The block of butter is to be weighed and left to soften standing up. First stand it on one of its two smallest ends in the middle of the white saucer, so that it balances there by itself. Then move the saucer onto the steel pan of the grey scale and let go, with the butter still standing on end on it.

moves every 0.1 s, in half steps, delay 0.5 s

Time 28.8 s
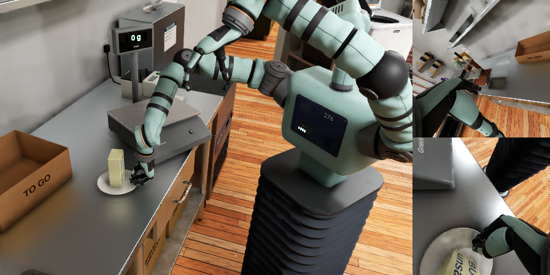C532 R452694484430571511570571490000t512533604i518540605m503540605e492604532 L506572419500600500581500558081t513510603i518411604m503410605e590558407

hold
R504498501
R510498499t501504499
R518498498
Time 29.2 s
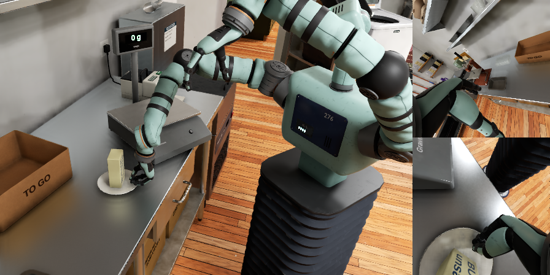C532 R453695484430571511570571490000t512533604i518540605m503540604e492604532 L506572419500600500581500558081t513510603i518411604m503410605e590558407

R524498496
R530498496
R536498494
R542498492
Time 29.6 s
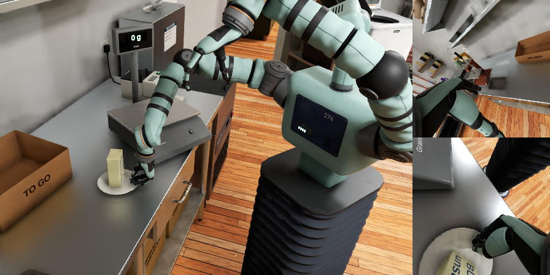C532 R453695484430571511570571490000t512533604i518540605m503539604e492604532 L506572419500600500581500558081t513510603i518411604m503410605e590558407

R544498494e502488493
R546498493e502488487
R546498493i499500500
R546498493
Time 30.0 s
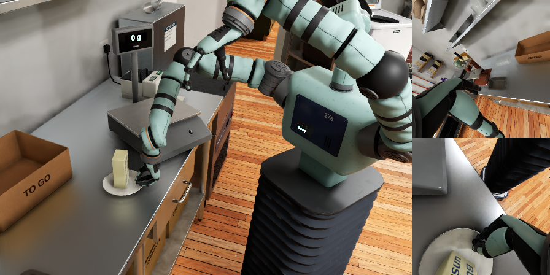C532 R458695483430571511570571490000t512533604i518540605m503539604e492603532 L507572419500600500581500558081t513510603i518411604m503410605e590558407

R546498493
R546498493
R544498494
R544498494
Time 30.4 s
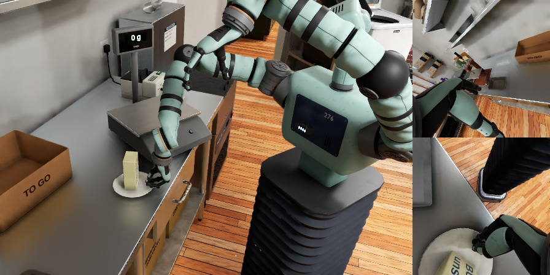C532 R468695482430570510570571490000t512533604i518540605m503539604e492600531 L507572419500600500581500558081t513510603i518411604m503410605e590558407

R542498492
R538498494
R532498496
R527498497
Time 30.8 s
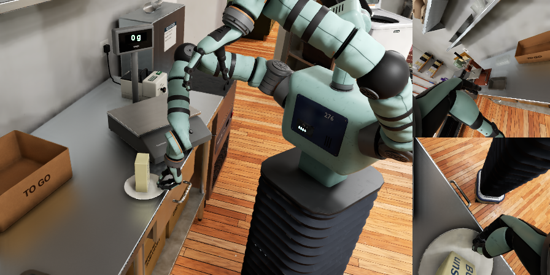C532 R477695480430570511570571490000t512533604i518541605m503538604e493598529 L507572419500600500581500558081t513510603i518411604m503410605e590557407

R518498498
R510498499
R506492498
R504486499
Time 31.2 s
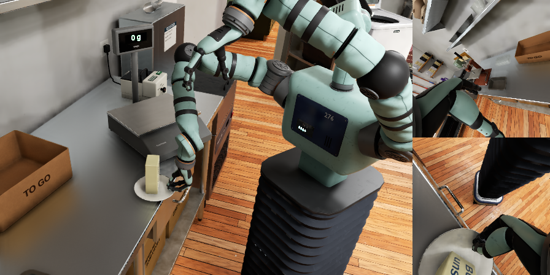C532 R486695479430571511570571490000t512533604i518541605m503539604e493597526 L507572419500600500581500558081t513510603i518411604m503410605e590557407

R504480499
R506476500
R520478497
R534484495
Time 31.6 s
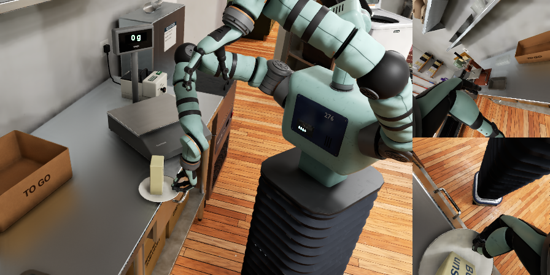C532 R489695479430571511570571490000t512533604i518541605m503539604e493597525 L507572419500600500581500558081t513510603i518411604m503410605e590557407

R544490494
R550496492
R542498492
R530498496
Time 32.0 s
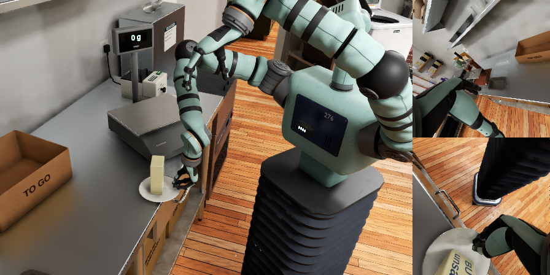C532 R490691478430571511570571490000t512534604i518541605m503540605e494595526 L506572419500600500581500558081t513510603i518411604m503410605e590557407

R516496499
hold
hold
hold
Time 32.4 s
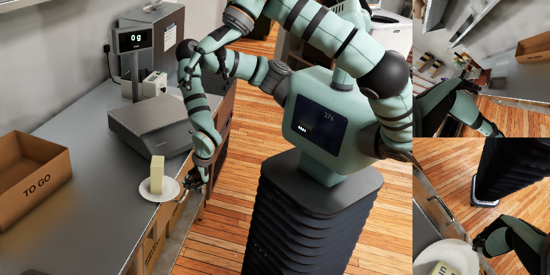C532 R499690477430570511570571490000t512534604i518541605m503540605e494593522 L507572419500600500581500558081t513510603i518411604m503410605e590557407

hold
R502498499
hold
hold
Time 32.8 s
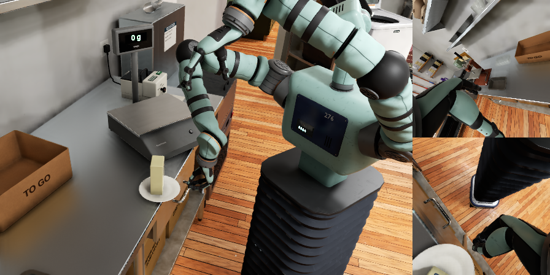C532 R502690476430571511570571490000t512534604i518541605m503540605e495593520 L507572419500600500581500558081t513510603i518411604m503410605e590557407

R504500499499500504500i500499499e504496486
R506502498501500510500t500499500i501503501m500505501e504498475
R505506496504500520500t500491500i501512501m500511501
R508508493504500526500t500486500i501516501m500513500
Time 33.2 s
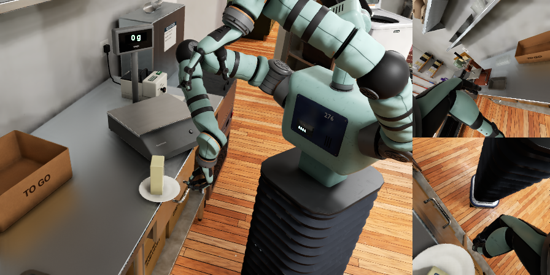C532 R502690476430571511570571490000t512534604i518541605m503540605e495593520 L507572419500600500581500558081t513510603i518411604m503411605e590557407

R510512492504500532500i500515500m500514500
R508512493504500537500i500509499
R506512494504500537500
R503514495506500536500t501500500i499501499
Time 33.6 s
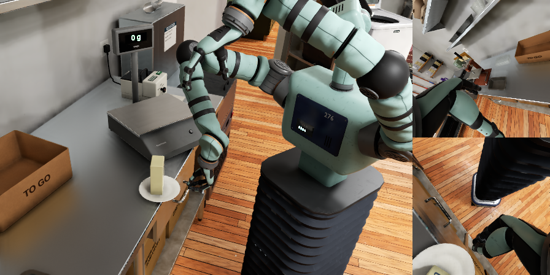C532 R502690476426566511566575490000t512533604i518543606m503543605e495592518 L506572419500600500581500558081t513510603i518411604m503410605e590557407

R497516499506500536500
R492518503505500534500
R489518504504500532500e523546456
R491514503503500528500e513552475
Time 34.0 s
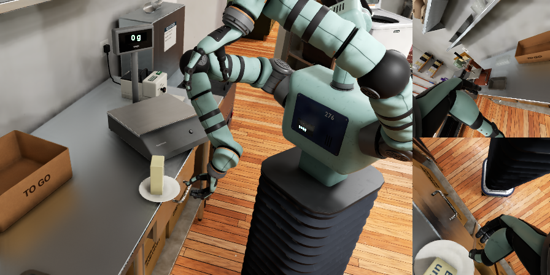C532 R502693475412545513545589493025t512520604i518558606m503558605e499595503 L507572419500600500581500558081t513510603i518411604m503410605e590557407

R494510502503500522500e504544488
R496504501503500514500e503528495
hold
hold
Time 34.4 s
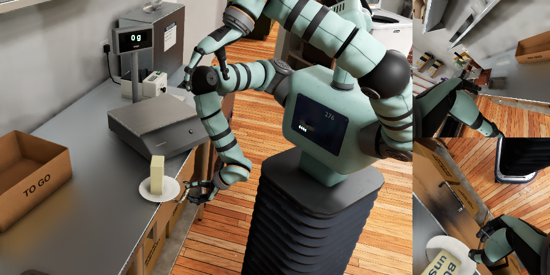C532 R501696474403520515519598497026t513520604i517559605m503559605e506601488 L507572419500600500581500558081t513510603i518411604m503410605e590557407

R503498501
hold
hold
hold
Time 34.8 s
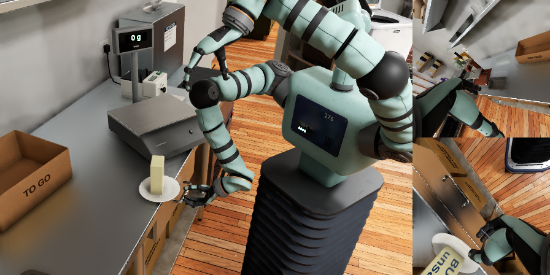C532 R499698474401505515505600499026t513520604i517559605m503559605e508610484 L507572419500600500581500558081t513510603i518411604m503411605e590558407

R501498502
R501498504
hold
hold
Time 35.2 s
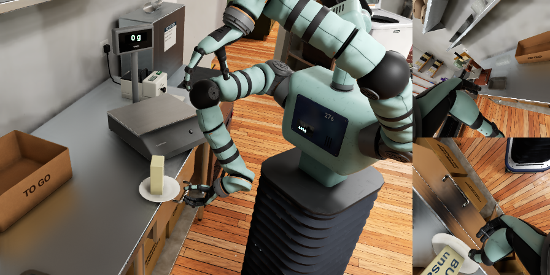C532 R499698474401505515505600499026t513520604i517559605m503559605e508610484 L507572419500600500581500558081t513510603i518411604m503410605e590558407

hold
R496496501e494508508
R490496501e485510520
R480498504e477510531
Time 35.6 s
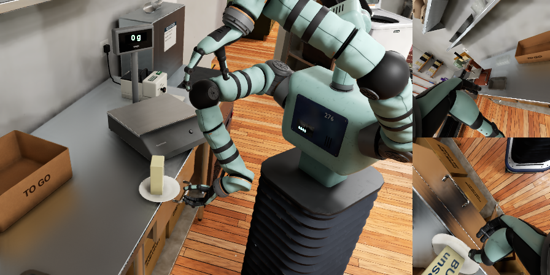C532 R499699475401505515505600499026t513520604i517559605m503559605e508610484 L507572419500600500581500558081t513510603i518411604m503410605e590558407

R473498507e477512533
R472500505e480510530
R474500504e482510529
R478500505e484514528
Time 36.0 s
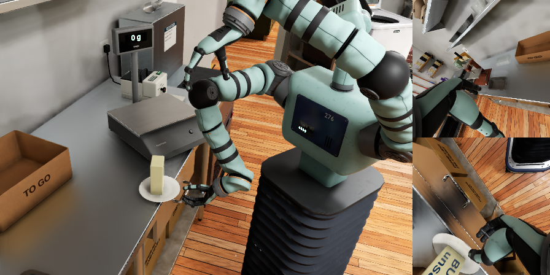C532 R498699475401505515505600499026t513520604i517559605m503559605e507611485 L507572419500600500581500558081t513510603i518411604m503410605e590558407

R482500504e485512526
R482502504e490510520
R482502504
R488500502
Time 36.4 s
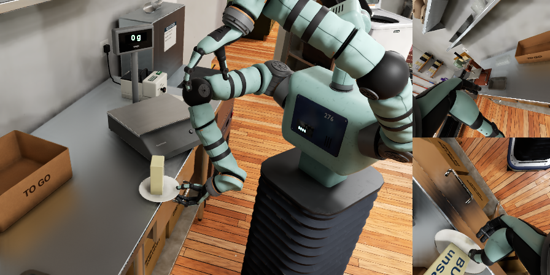C532 R492699476401506515505600499026t513520604i517559605m503559605e503613492 L507572419500600500581500558081t513510603i518411604m503411605e590558407

R494500502
hold
hold
R502496499
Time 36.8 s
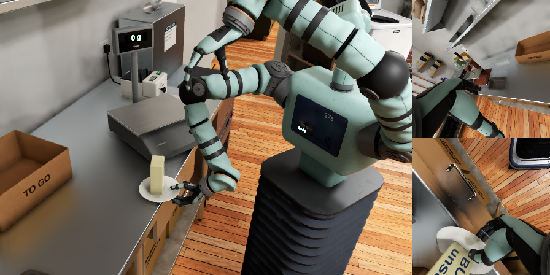C532 R487700476401505515505600499026t513520604i517559605m503559605e500615497 L507572419500600500581500558081t513510603i518411604m503410605e590558407

hold
hold
hold
Rt500504500i500496500m500495500
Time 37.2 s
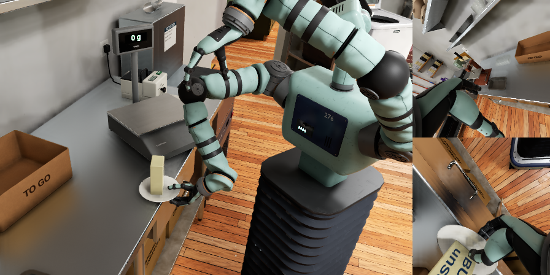C532 R485700477401505515505600499026t513520604i517559605m503559605e499615498 L507572419500600500581500558081t513510603i518411604m503410605e590557407

hold
Rt500504500m500495500
Rt500503501i500496501m500495500
Rt500503501m500495500
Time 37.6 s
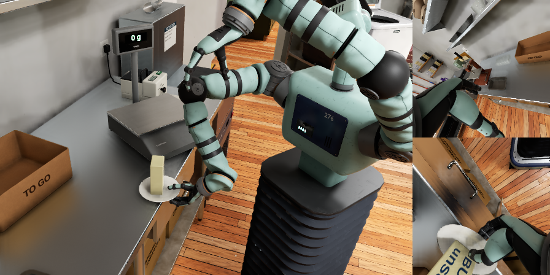C532 R485700477401505515505600499026t513520604i517559605m503559605e499615498 L507572419500600500581500558081t513510603i518411604m503410605e590557407

Rt500504500i500495500m500495500
Rt500506500i500493500m500494500
Rt500506500i500493500m500499500
Rt500505499i500493499
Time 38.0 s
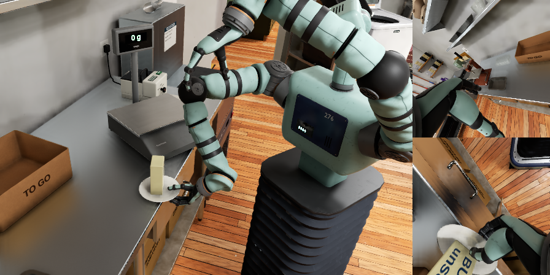C532 R485700477401505515505600499017t513524604i517555605m503554605e499615498 L507572419500600500581500558081t513510603i518411604m503410605e590557407

Rt500505498i500494498m501496498
Rt501516494i499488495m501491497
R501496502t503525488i499481491m501488495
Rt503528486i499479490m500488494
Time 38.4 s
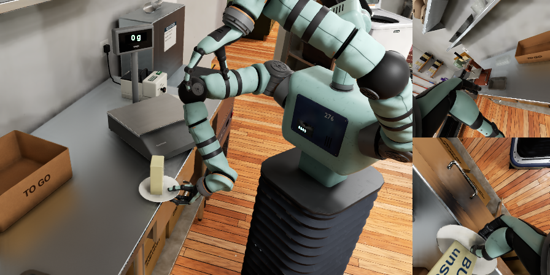C532 R486700476401506515505600499008t513529605i517550606m503549606e499615498 L507572419500600500581500558081t513510603i518411604m503410605e590557407

Rt504528486m500488494
hold
hold
hold
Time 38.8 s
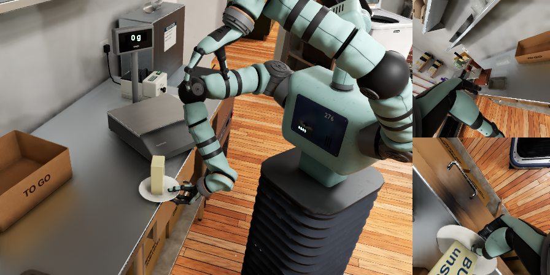C532 R485700476401506515505600499004t513531604i517547606m504548606e499615498 L507572419500600500581500558081t513510603i518411604m503410605e590557407

hold
hold
hold
R502494499501500504500
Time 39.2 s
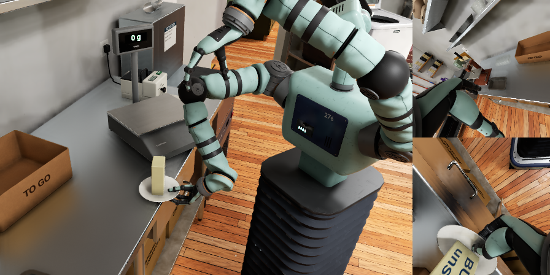C532 R485700477401506515505600499003t512532604i517547606m502547606e499615498 L507572419500600500581500558081t513510603i518411604m503410605e590557407

R502492499500500506500
R503492501501500508500e501510497
R503492501502500512500e501516497
R500492500503500514500e503516495
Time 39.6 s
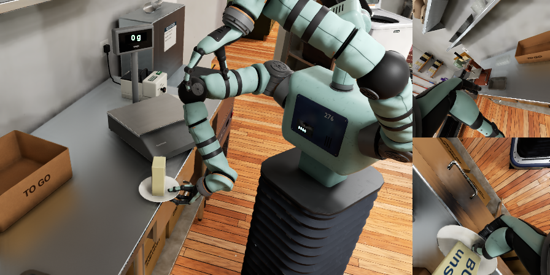C532 R485700477401506515506600499003t512532604i517547606m502547606e499615498 L507572419500600500581500558081t513510603i518411604m503410605e590557407

R500490500501500515500e503516497
R503492501501500510500
R504494501503500508500
hold
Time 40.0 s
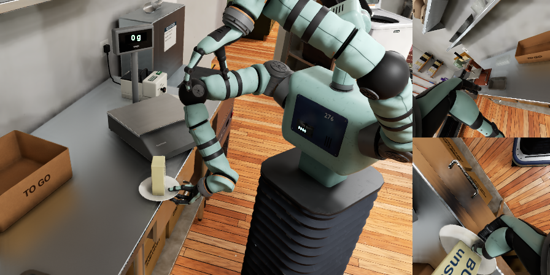C532 R486700477401501515501600500003t513532604i517547606m502547606e499616498 L507572419500600500581500558081t513510603i518411604m503411605e590558407

Rt501528485m502491495
hold
hold
R503496501500500500500
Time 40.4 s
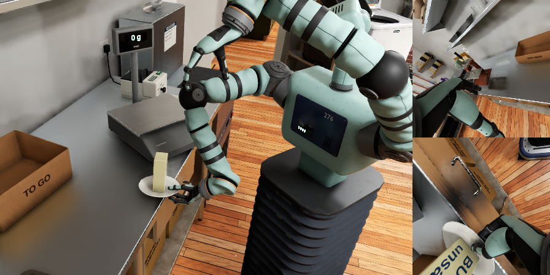C532 R485698477401493515493600501003t514531604i516547606m502546605e500619497 L506572419500600500581500558081t513510603i518411604m503410605e590557407

R503496501499500498500t500527486i500478489
R503498501498500494500
R502500499499500492500
R502500499499498492500
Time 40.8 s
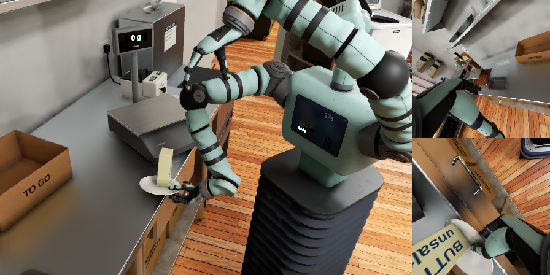C532 R485698476402491515492600502002t515532604i516548606m504546605e501619496 L507572419500600500581500558081t513510603i518411604m503410605e590558407

R503498501499500490500
R503500501499500490500
R502500499497500492500
R503498501498500494500t501528486i499480490
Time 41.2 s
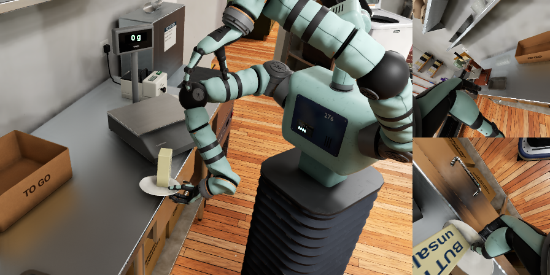C532 R485699477401495515495600501002t515532604i517547606m504546605e500619497 L507572419500600500581500558081t513510603i518411604m503410605e590558407

R503498501
hold
R502496499500500500500
hold
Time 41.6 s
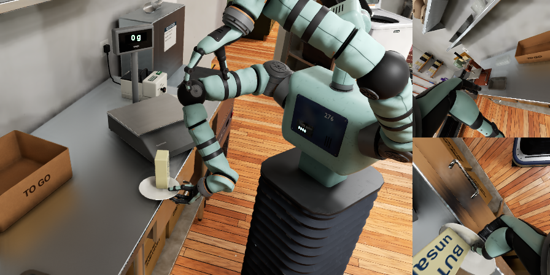C532 R486700476401503515503600500003t513531604i517547606m504547605e498618500 L507572419500600500581500558081t513510603i518411604m503410605e590558407

hold
Li501493497m500491499
Li501490496m500483495
Lm500483494
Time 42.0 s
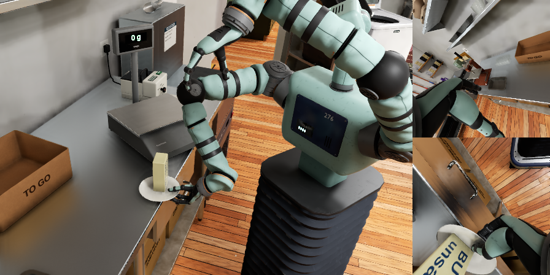C532 R486700477401505515505600499003t513531604i518547606m504547606e498617501 L506572419500600500581500558081t513510603i518411604m503410605e590558407

Lm500484492
Lm500486492
Lm500490494
Lm500493496
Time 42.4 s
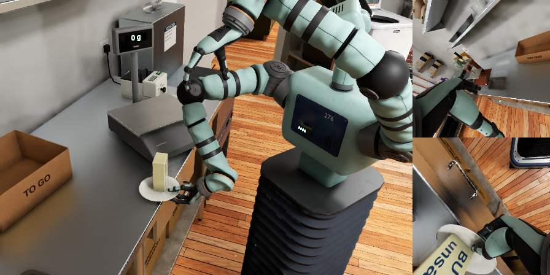C532 R485700476401505515505600499003t513531604i518547606m504547606e498617501 L507572419500600500581500558081t513510603i518406602m503402604e590558407

Lm500495497
Lm500495497
Lm500495497
Lm500496497
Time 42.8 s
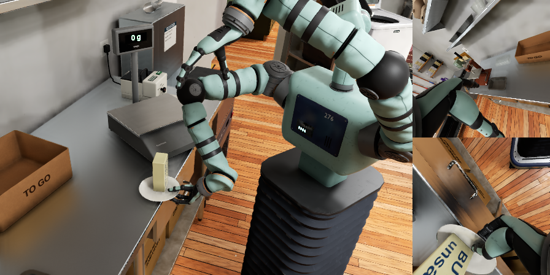C532 R485700476401505515505600499003t513531604i518547606m504547606e498617501 L507572419500600500581500558081t513511603i519401600m503385595e590558407

hold
Rt503528486m500489495
hold
L504496501
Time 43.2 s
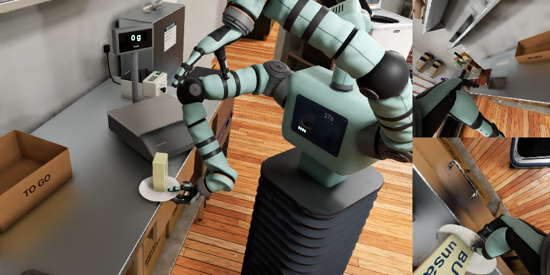C532 R485700476401505515505600499003t513531604i518547606m504547606e498617501 L507572419500600500581500558081t513511603i519401600m503377591e590558407

L507494502
hold
hold
L504498501
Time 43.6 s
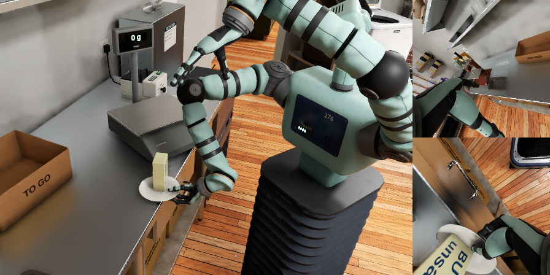C532 R485700476401505515505600499003t513531604i519547606m504547606e498617501 L507572419500600500581500558081t513511603i519401600m503374589e590558407

hold
R503496501
R504496501
R506496500
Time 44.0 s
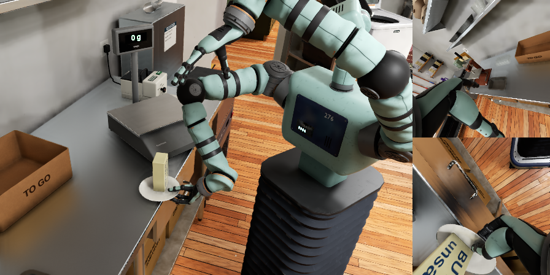C532 R485700476401505515505600499003t513531604i519547606m505547606e498617501 L507572419500600500581500558081t513511603i519401600m503374589e590557407

R510496499
R512496498
R510496499
hold
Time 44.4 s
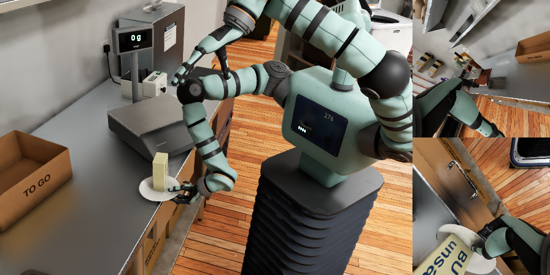C532 R486700476401505515505600499003t513531604i519547606m505547606e498617501 L507572419500600500581500558081t513511603i519401600m503374589e590557407

R504496499
hold
hold
Rt503524489i498483492m499490495 L505506503500502500500
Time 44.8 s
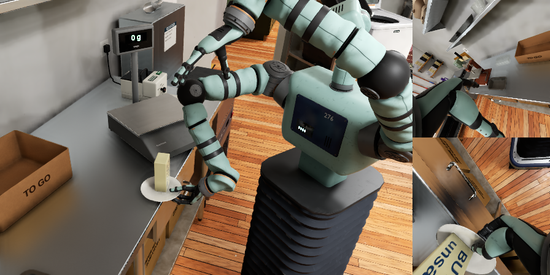C532 R487700476401505515505600499003t513531604i519547606m505547606e498617500 L507572419500600500581500558081t513511603i519401600m503374589e590557407

R503496501t501511496i499493497m499496498 L506520504501506502500
Rt500499500i501500500m501500500 L507540508503514508500
Rt500499500i501501500m501501500 L508558510503520509500
Rt500498500i501501500m501501500 L509576514502524512500
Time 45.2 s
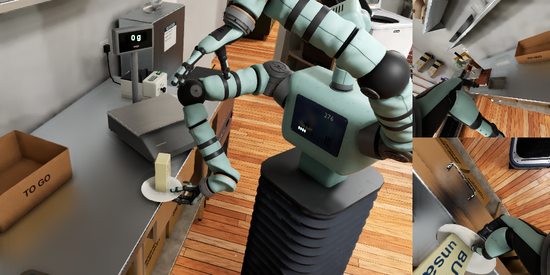C532 R487700476401505515505600499003t513531604i519547606m505547606e498618500 L507572419500600500581500558081t513511603i519401600m503374589e590557407

Rt500498500i500501500m500502500 L510590518503526514500
Rt500496500i500504499m501504499 L511598520505530515500
Rt500495500i499506499m500506499 L509600520505532515500
Ri499505499m499504499 L509600520505530515500
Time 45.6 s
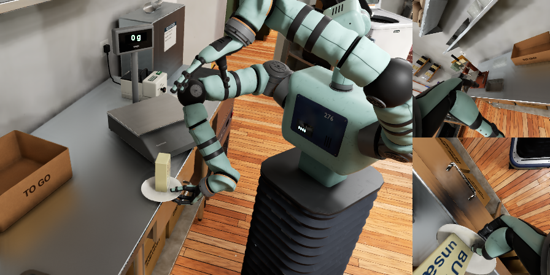C532 R487700476401505515505600499006t513530604i519548606m504549606e498618500 L507579421496600501585503552081t513511603i519401600m503374589e592559402

R503498501501498502500i499502500m499501500 L509598520505530515500
R501498502501496502500 L509598520505530515500
R501498502499496504500i500499500 L509602520503530516500
R501498502500494506500 L509600520503530514500
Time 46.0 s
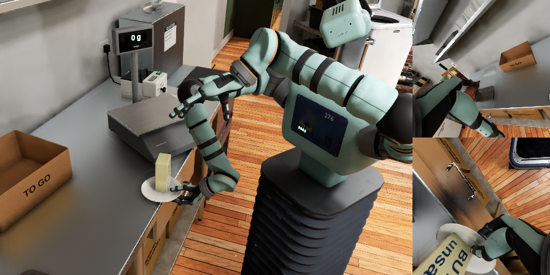C532 R487700476401505515505600499012t513527604i519552606m505552606e498618500 L508600425486599505594512533081t513511603i519401600m503374589e595570387

R500498500500492506500 L509598520504530513500
R500498500500494506500t499500500 L507600521505532515500
R501498502500494506500 L506602519504532518500
R501498502500492506500 L506600519503530516500
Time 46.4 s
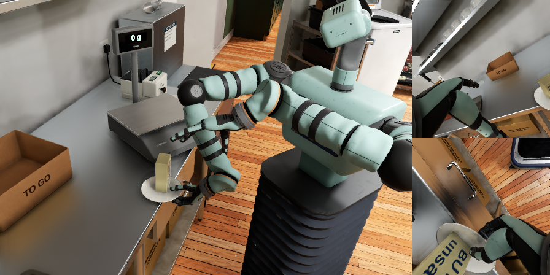C532 R487700476401504513504600499018t513524604i518555605m504555606e498618500 L510622429476596512597523511081t513511603i519401600m503374589e597587376

R501498502502492506500 L506598519503530516500
R501498502502494506500e499514504 L507598521503530516500
R501498502500494506500 L507598521503528516500
Re496514512 L506598519505528515500
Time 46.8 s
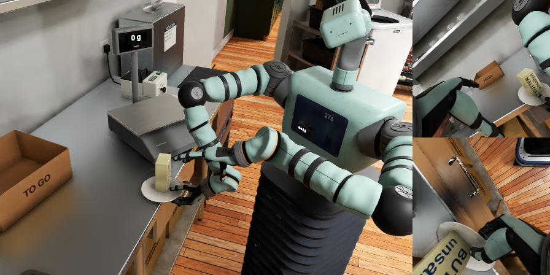C532 R487700476400499508499600500018t513524604i518555605m504554606e499619499 L511645434469593521593534488081t513511603i519401600m503374589e599609370

R501498502501498502500 L504598520504530513500
Re497510509 L501590521502526512500
L496578520501518510500
L489568523502512506500
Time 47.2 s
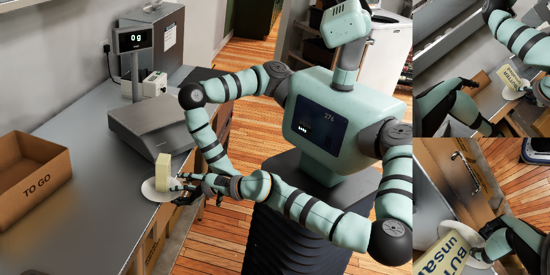C532 R487700475400494503494600500018t512524604i518555605m504554606e499620499 L512668438464588531584545469081t513511603i519401600m503374589e602629370

L483560525501508504500
L478550524
L476542523
L477536520
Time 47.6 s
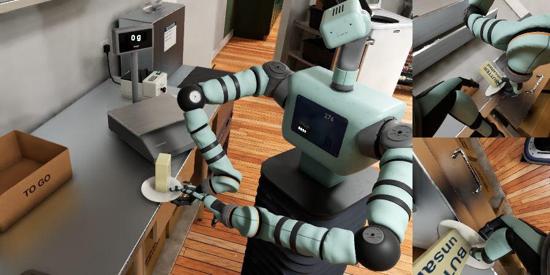C532 R487700475400493501493600500018t512524604i518555605m504554606e498623501 L512689443463583541570554454081t513511603i519401600m503374589e600638374

L483530518
L490520514
L496510506
L499502503
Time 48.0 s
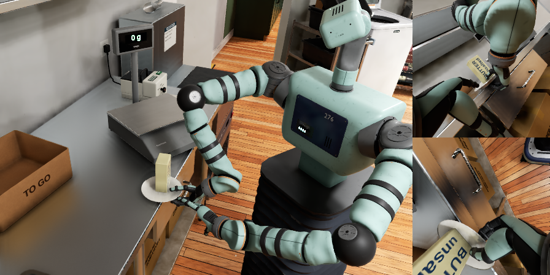C532 R487700476400493501493600500018t512524604i518555605m504554606e498623502 L507703448463582544567556451081t513511603i519401600m503374589e593645381

hold
hold
hold
hold
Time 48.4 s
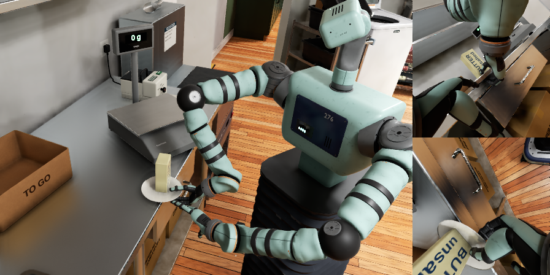C532 R487700476400493501493600500018t512524604i518555605m504554606e498623502 L504709451463582543567556451081t513511603i519401600m503374589e588649388

hold
L500496500
hold
hold
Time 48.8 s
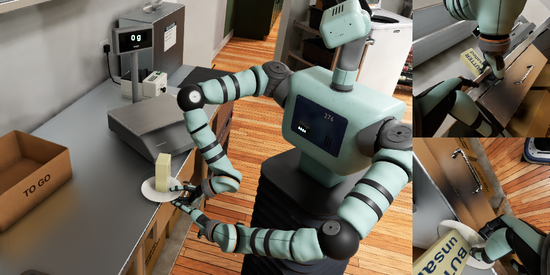C532 R487700476400493501493600500018t512524604i518555605m504554606e498623502 L503710451463582543567556451081t513511603i519401600m503374589e588650389

hold
R500496500t500504500i500495500m499494499 L501498504
R498496501 L497498505
Rt500504500i500495500m500494500 L492498509
